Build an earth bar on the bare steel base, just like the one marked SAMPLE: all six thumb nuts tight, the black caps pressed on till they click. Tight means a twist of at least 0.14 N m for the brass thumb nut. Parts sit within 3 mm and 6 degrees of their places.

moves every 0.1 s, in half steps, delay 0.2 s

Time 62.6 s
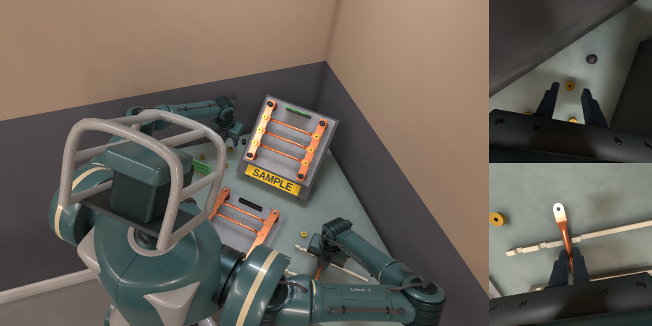C551 R566791381500600500589500455008e592700320 L493786499508598515588500453037e430709450

R425450524498460499500e500480552
R410462530498452499500e497484573
R401476533500444500500
R399484532500438500500
R399488532500434500500
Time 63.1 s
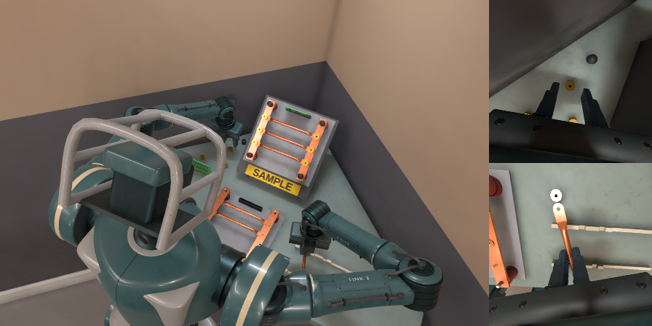C551 R549779387501600500599499487008e592696329 L493786499508598515588500453037e430709450

R399492532499430502500
R396496534499430502500e457496606
R396496534502432501500
R399496532502436501500
R399498532500442500500
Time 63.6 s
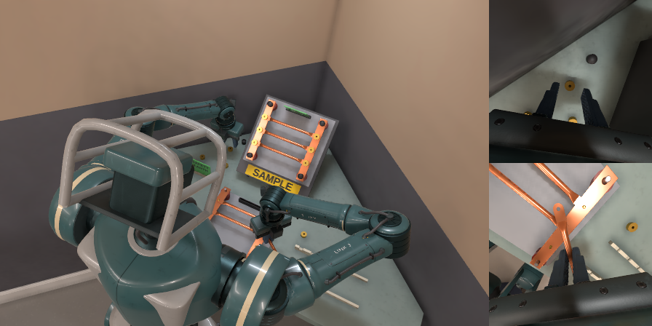C551 R521777396500600500588500548008e584696357 L493786499508598515588500453037e430709450

R403502533500450500500
R406504530499456502500
R422508525499466502500e433506556
R448512517502476501500e455502536
R472510510502486501500e473508519
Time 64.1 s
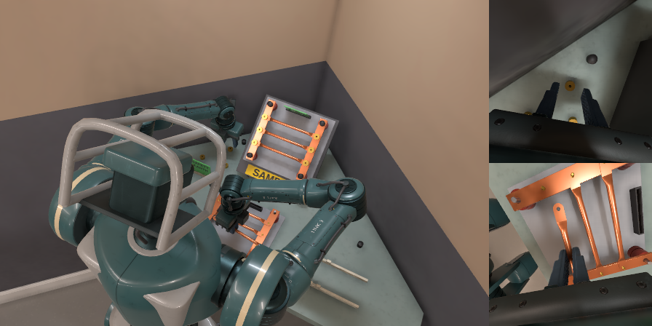C551 R495777404500600499555501584008e565698380 L493786499508598515588500453037e430709450

R488504504
L500500500
hold
hold
R500510500
R499520502
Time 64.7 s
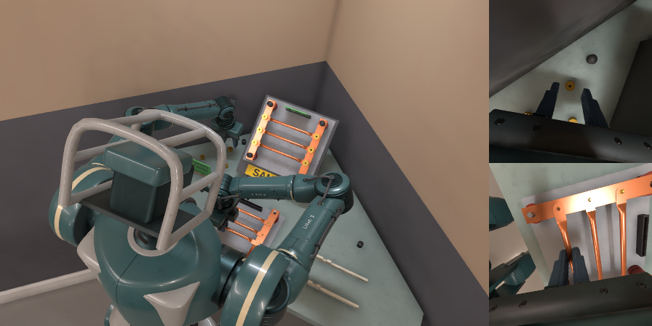C551 R489779406500600500547500588008e558699385 L493785499508598515588500453037e430709450

R499522502
R498518499
R498516499
R500516500
hold
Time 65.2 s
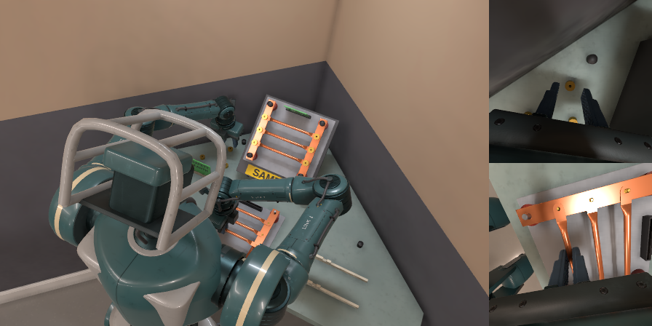C551 R489783406499600500547500588008e558701386 L493785499508598515588500453037e430709450

hold
hold
R500502500500500500515
hold
hold
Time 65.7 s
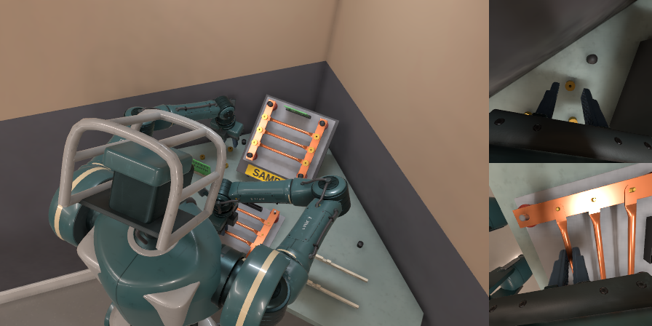C551 R489785406500600500547500588008e557703386 L493785499508598515588500453037e430709450

hold
hold
hold
R504488501 L500510500
R510470503 L500528500
R531460508500500500514 L501538498
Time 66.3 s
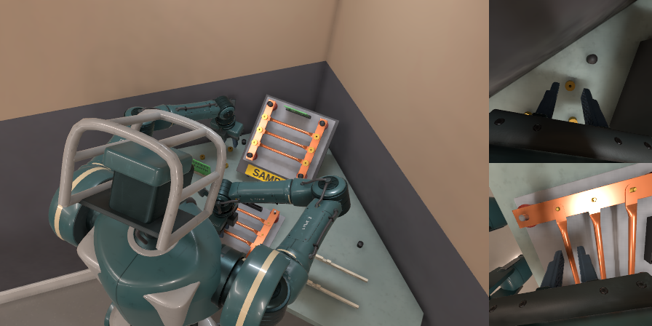C551 R489785406500600500547500588023e557703386 L493786499508598515588500453037e430709450

R563460514 L500538500
R584466519 L502526501500500500462
R596472521 L502512501
R600478522 L500502500
R603482525
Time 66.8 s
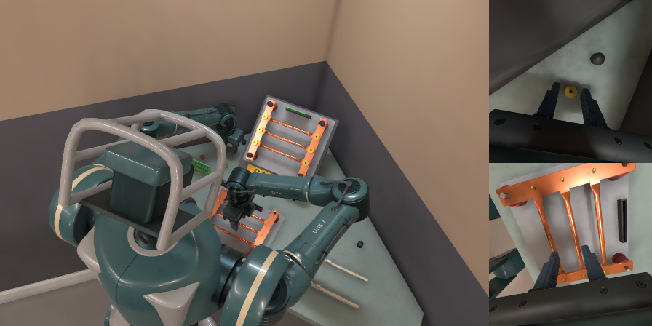C551 R504775410499600500547500588037e567696379 L493794499508599515588500453031e432714448

R603484525e543482445
R603486525e535482450
R603486525
R604488523
R602490523 L501490498
